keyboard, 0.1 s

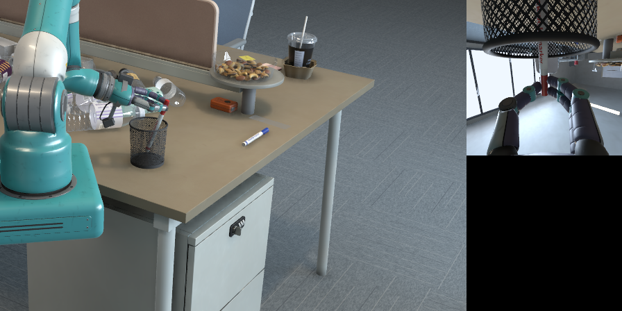R -118 620 1690, 92 33 24, -25 0 97, 6, tips 0 -10 122, 10 10 123, -10 10 123. Camera 761, 3 40 92, 100 -8 0

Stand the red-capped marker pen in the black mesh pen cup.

> a2 f6 s1 e1 l1 x6
